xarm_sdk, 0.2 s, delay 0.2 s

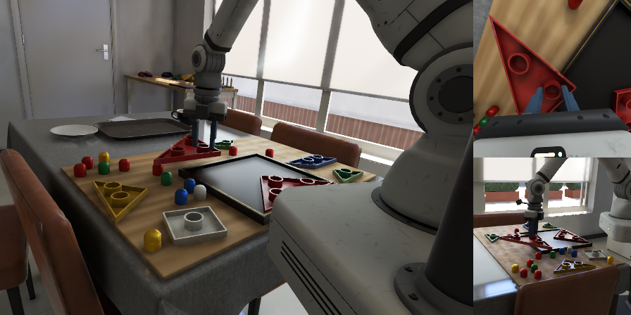R 583 209 86, 1 0 -100, -46 -89 -1, 36. Camera -200 398 321, 89 -33 -32, -32 -94 9
arm.set_servo_cartesian([582.8, 208.9, 86.5, -179.7, -0.4, -27.3])
arm.set_gripper_position(281)

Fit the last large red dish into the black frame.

arm.set_servo_cartesian([495.7, 157.1, 88.1, -180.2, 0.0, 6.1])
arm.set_gripper_position(196)
